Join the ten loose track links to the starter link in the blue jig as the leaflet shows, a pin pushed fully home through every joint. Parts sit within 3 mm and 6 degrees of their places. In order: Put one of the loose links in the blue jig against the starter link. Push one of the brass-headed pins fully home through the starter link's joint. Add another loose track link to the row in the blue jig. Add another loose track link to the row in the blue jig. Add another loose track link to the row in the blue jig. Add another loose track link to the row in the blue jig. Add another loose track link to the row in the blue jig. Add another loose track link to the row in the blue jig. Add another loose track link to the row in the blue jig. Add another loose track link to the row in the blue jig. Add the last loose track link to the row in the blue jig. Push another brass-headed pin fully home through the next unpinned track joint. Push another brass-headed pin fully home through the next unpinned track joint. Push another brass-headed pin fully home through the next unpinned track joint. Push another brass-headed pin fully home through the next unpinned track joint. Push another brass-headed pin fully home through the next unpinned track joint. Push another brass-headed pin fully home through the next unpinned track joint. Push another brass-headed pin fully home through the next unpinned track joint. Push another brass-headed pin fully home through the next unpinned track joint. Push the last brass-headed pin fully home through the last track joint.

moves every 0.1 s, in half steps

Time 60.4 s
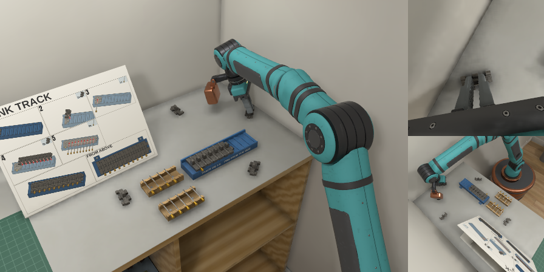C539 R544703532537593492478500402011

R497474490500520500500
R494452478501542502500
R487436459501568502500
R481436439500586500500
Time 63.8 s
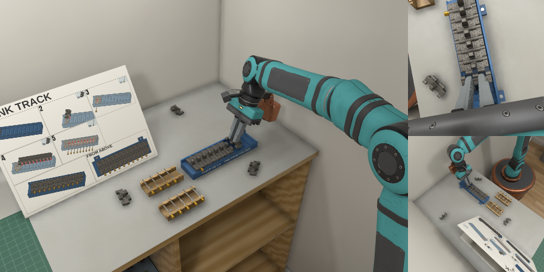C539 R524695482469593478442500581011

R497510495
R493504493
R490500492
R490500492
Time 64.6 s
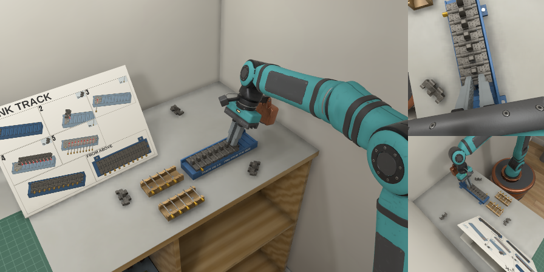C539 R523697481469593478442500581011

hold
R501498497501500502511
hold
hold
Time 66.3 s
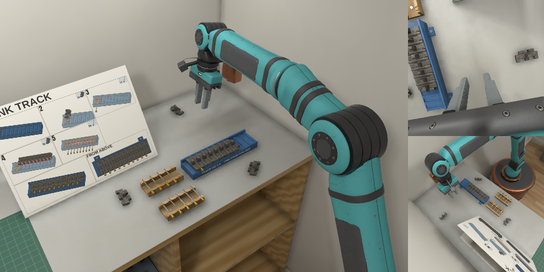C539 R496680512486598489441501581028

R398518625514500484500
R403536618514500484500
R415550606514500484500
R437562578511500487500
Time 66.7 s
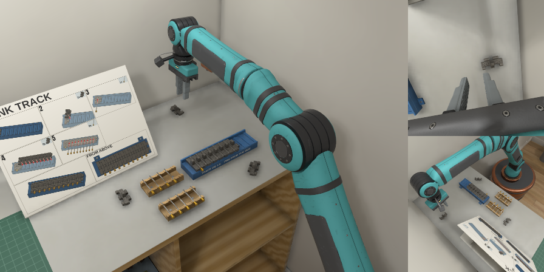C539 R481685531495600496441500581028

R462562549508500490500
R485546521
R495524508
hold
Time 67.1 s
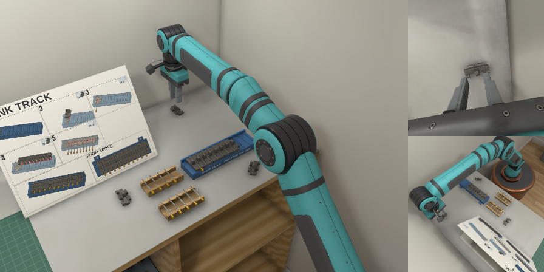C539 R476693537500600500441500581028

hold
hold
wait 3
R504498500
hold
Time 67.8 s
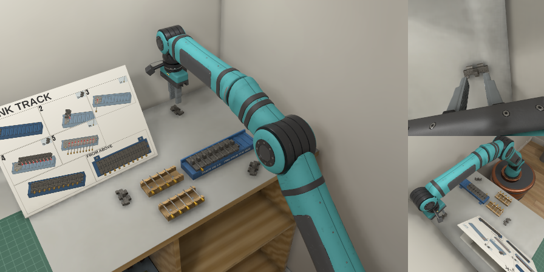C539 R475694537500600500441500581028

hold
R503514498500500500496
R503532498
R503544498
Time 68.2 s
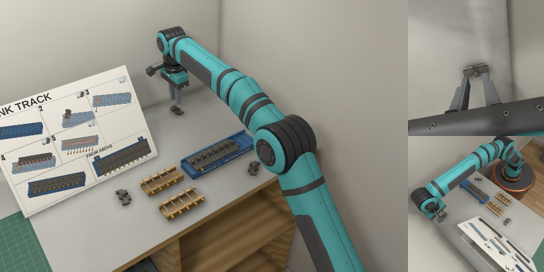C539 R476696537500600500441500581024

R502544499
R502534499
R502522499
R502512499
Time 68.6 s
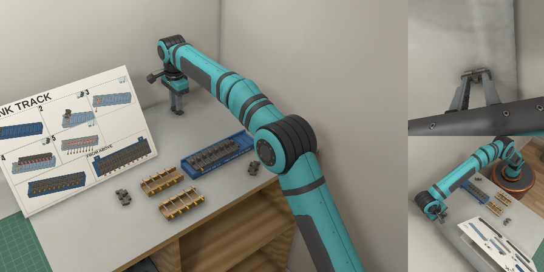C539 R476702537500600500441500581024

hold
hold
R503496498500500500476
hold
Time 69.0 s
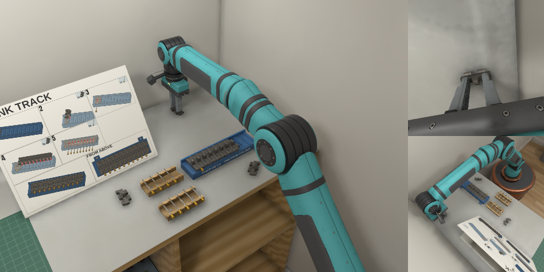C539 R476703538500600500441500581018

hold
R502496499
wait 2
R506472494500480500500
R512448488500460500500
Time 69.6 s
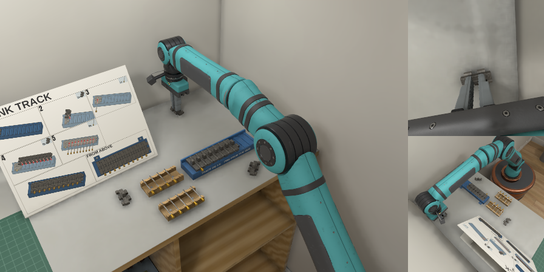C539 R476703537500600500440500580011

R527430474500432500500
R542428461500416500500
R555438448500406500500
R561448442501402502500
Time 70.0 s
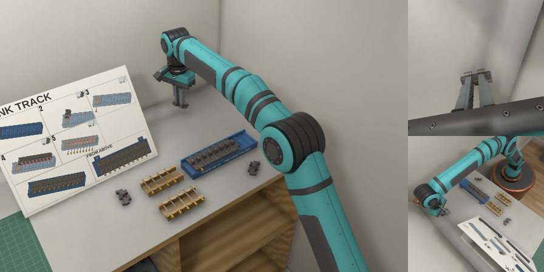C539 R481693533500600500413501550011

R565458437501400502500
R568466435500400500500
R570472434500400500500
R572474433500400500500
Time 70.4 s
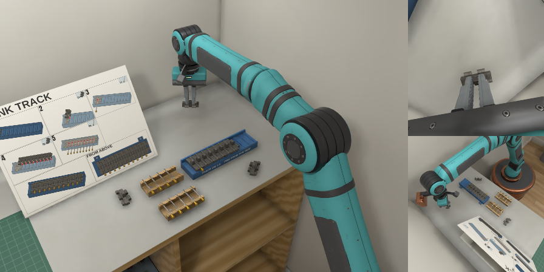C539 R491687523500600500400500497011

R571478431500398500500
R571480431500398500500
R571482431500398500500
R571484431500398500500
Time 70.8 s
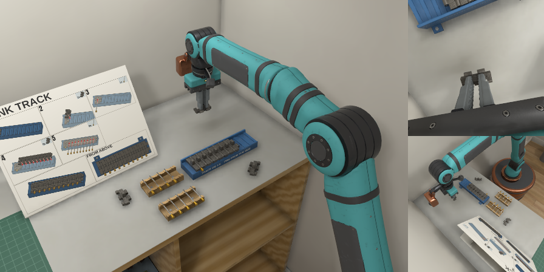C539 R502684513500600500417500445011

R571486431500398500500
R572488430500400500500
R571492431500400500500
R571494431499400498500
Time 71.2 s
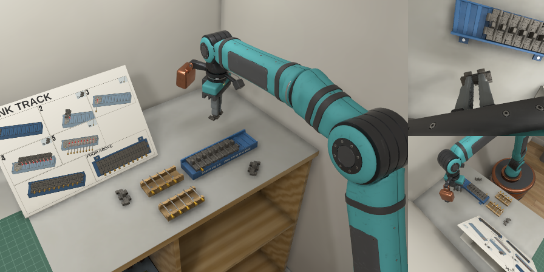C539 R513683502500600501458501409011

R571500431499398498500
R571506431499398498500
R568520435498398501500
R561532439498402501500
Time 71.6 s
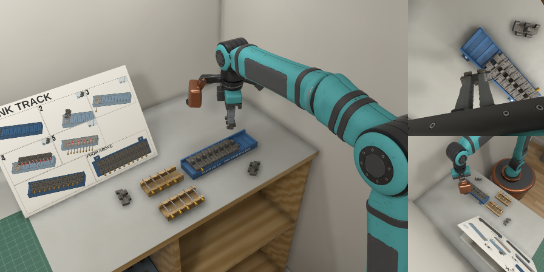C539 R524684492500600501513501401011

R546546456500412500500
R529554471499426498500
R515542486499450498500
hold
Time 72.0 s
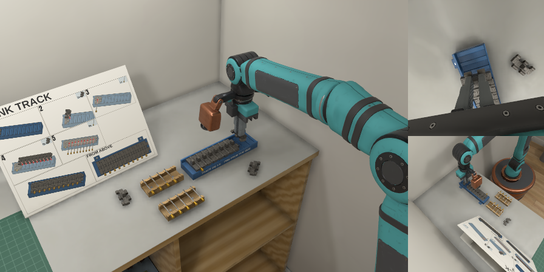C539 R529692486500600500553500416011

R502508496500490500500
hold
hold
R502496499
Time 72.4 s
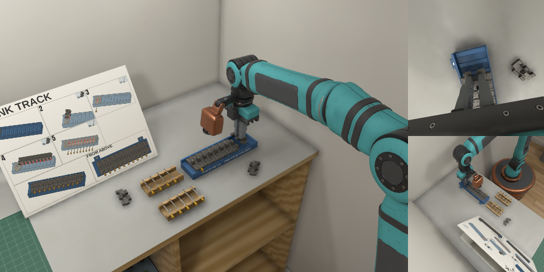C539 R530693486500600500557500418011

R502500499
R502508499
R502514499
R501516497
R500512496
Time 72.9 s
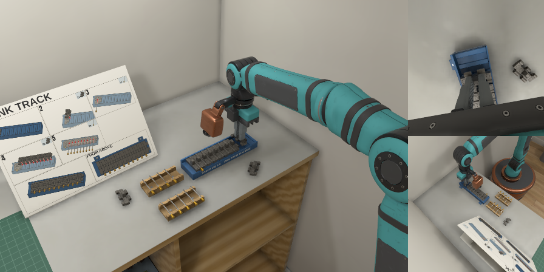C539 R530695486500600500557500418011

R496506493
R493502493
R490500492
R491502494
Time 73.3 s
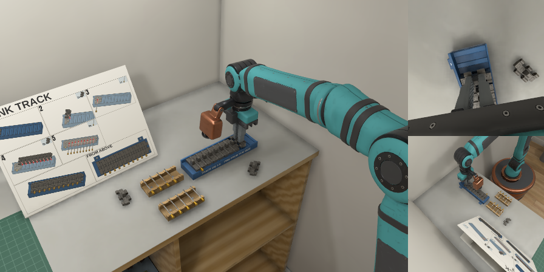C539 R529697485500600500557500418011

R494504494
R498504497
hold
hold
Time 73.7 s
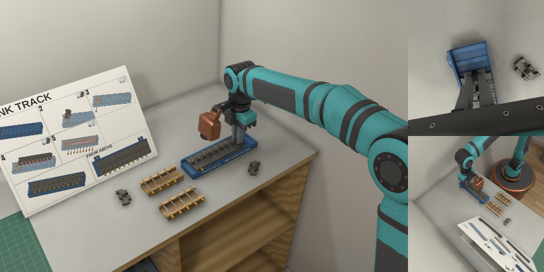C539 R528697485500600500557500418011

hold
R502500499500500500511
hold
hold
hold
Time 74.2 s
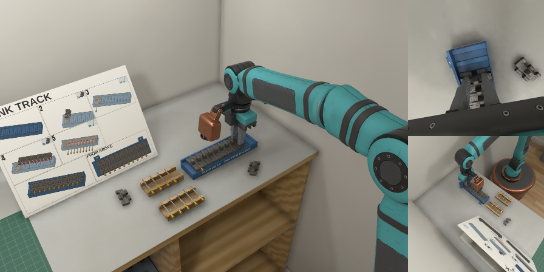C539 R528698485500600500557500418022

R502484496500502500500
R504458495500508500500
R509442480500526500506
R521442457500550500500
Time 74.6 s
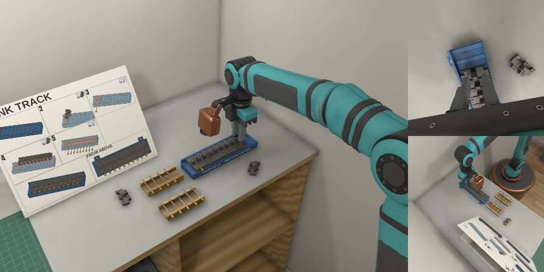C539 R528692483500600500551500414028

R533456431500572500500
R541472414500586500500
R543488406500590500500
R543502406500592500500
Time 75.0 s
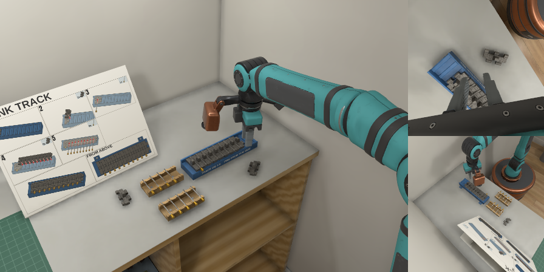C539 R535688471500600500509500400028

R538516416500584500500
R529528436500572500500
R517532459500552500500
hold
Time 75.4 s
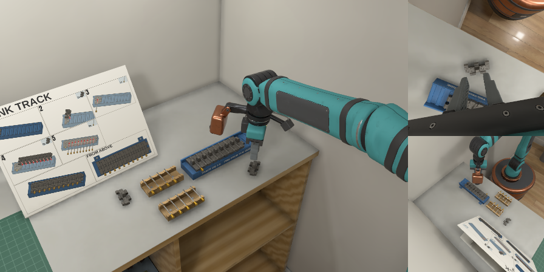C539 R539693461500600500471500404028

R504510491
hold
hold
hold
R502516499500500500496
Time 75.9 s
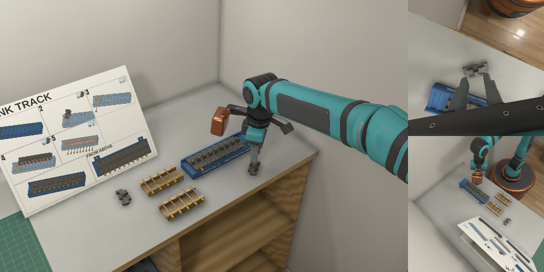C539 R539693460500600500468500405028

R502534499
R502546499
R502546499
R501534497
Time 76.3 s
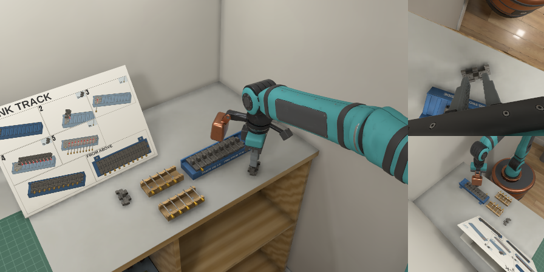C539 R539699461500600500468500405024

R501524497
R499512498
hold
R502500499
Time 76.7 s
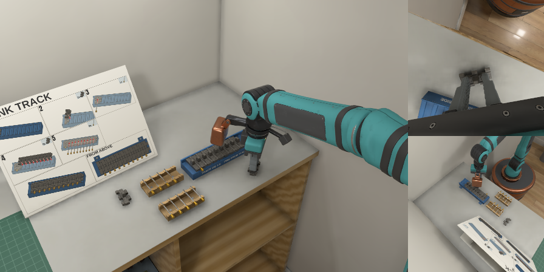C539 R539703460500600500468500405024

R502498499501500502476
hold
hold
hold
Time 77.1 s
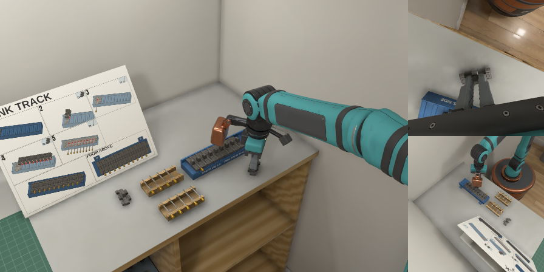C539 R539703460500600500468500405011

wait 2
R502480499500518500500
R501460502500538500500
R500442504500564500500
R498438513500580500500
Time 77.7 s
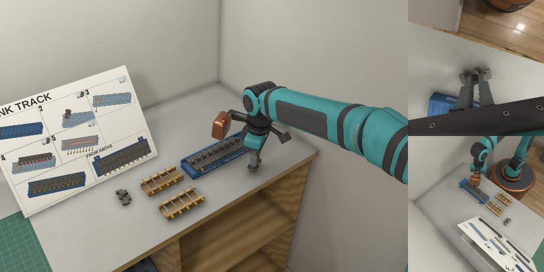C539 R539699461500600500454500411011

R498442520500590500500
R495446531500594500500
R495456538500596500500
R493462546500596500500
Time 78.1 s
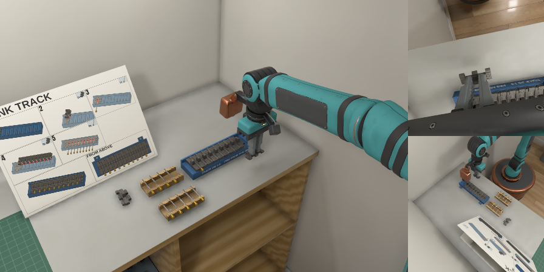C539 R538690465500600500417500445011

R493474554500596500500
R492482556500596500500
R491488559502596499500
R491492559502598499500
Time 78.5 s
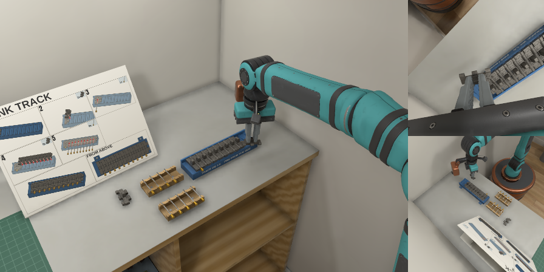C539 R537687474500600500400500494011

R491496559502598499500
R491500559500596500500
R490508557500596500500
R491516555500594500500
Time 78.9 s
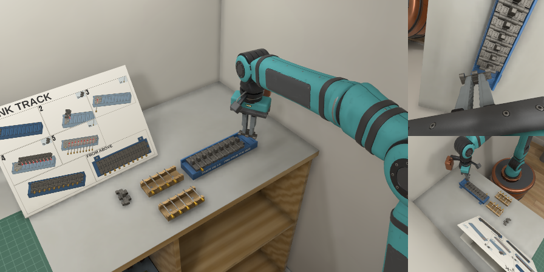C539 R535687483500600500411500546011

R493528542500588500500
R498536527500574500500
R500530512500550500500
hold
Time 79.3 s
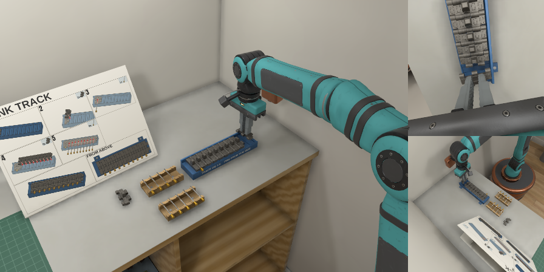C539 R534692489500600500439500579011

R500504500
hold
hold
hold
R502506499
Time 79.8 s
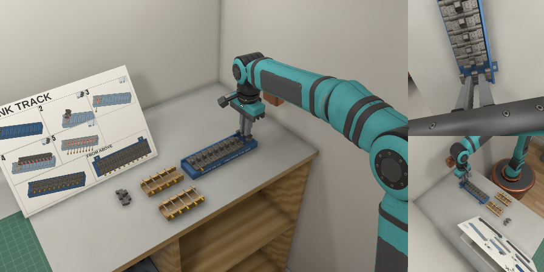C539 R534693489500600500442500581011

R501512497
R499516498
R498514497
R495508496
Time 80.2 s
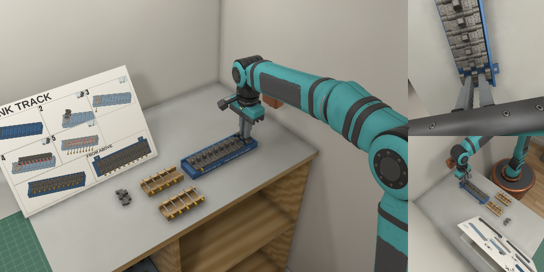C539 R534696489500600500442500581011

R493504493
R492502491
R490502492
R494502494
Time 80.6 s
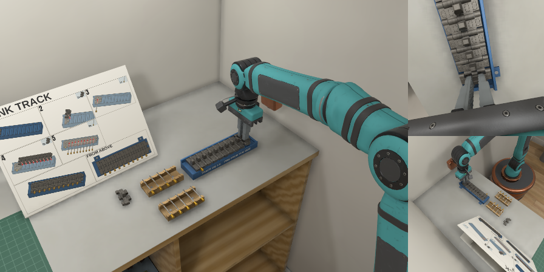C539 R533697488500600500442500581011

R498504497
hold
hold
hold
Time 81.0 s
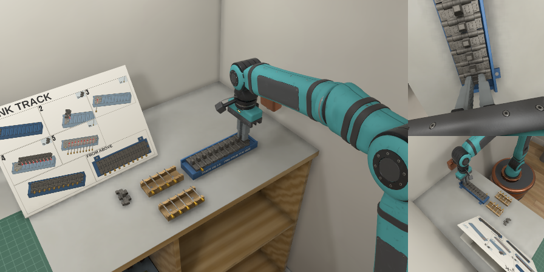C539 R532697488500600500442500581011

R502500499500500500511
hold
hold
hold
R501492497
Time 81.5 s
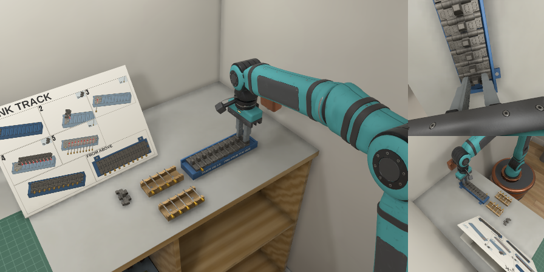C539 R532698488500600500442500581022

R498466497
R489436490502502499506
R458414474
R423410451500502500500
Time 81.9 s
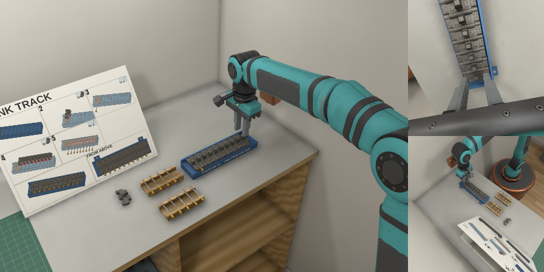C539 R529689486501600500443500582028

R388428432500504500500
R369448420
R360468412500504500500
R356480410499504503500
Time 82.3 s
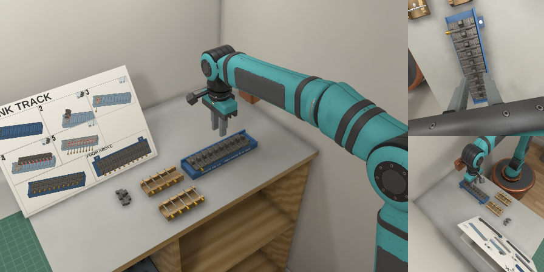C539 R509681474501600501444500583028

R355488408
R356494410499504503500
R356496410
R356498410498504501500
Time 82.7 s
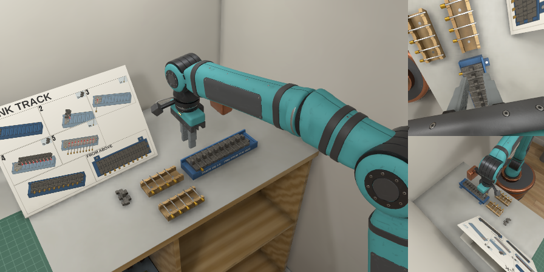C539 R487680460501600501446500584028

R354500411
R354506411498504501500
R354510411
R357518411499504503500
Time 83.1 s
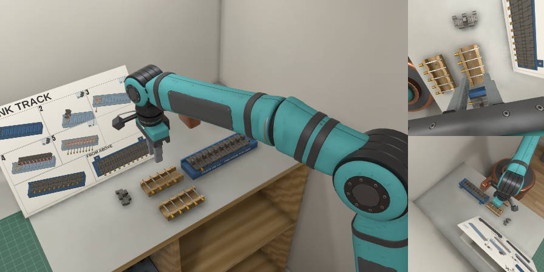C539 R464681446501600500447500585028

R364534415
R376550423499504503500
R409564443
R443564464
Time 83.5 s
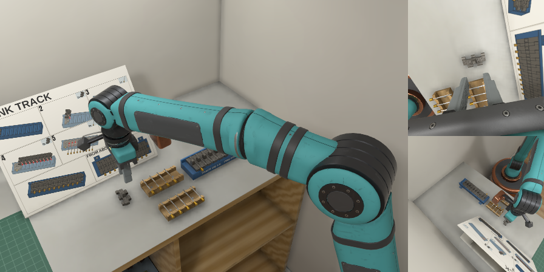C539 R445688434500600500449500586028

R475548482
hold
hold
hold
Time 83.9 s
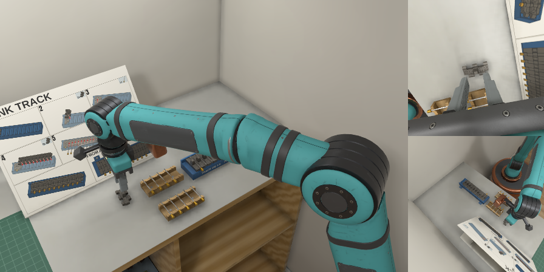C539 R443693433500600500449500586028

R502500499
hold
hold
R502516499500502500496
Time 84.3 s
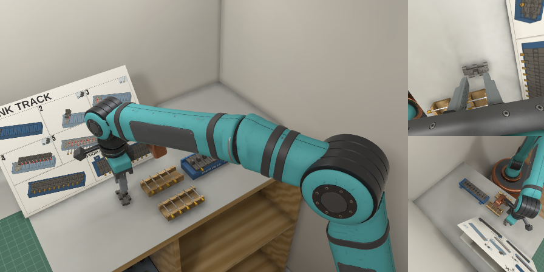C539 R443694433500600500449500586028

R502532499
R502546499
R502544499
R502534499
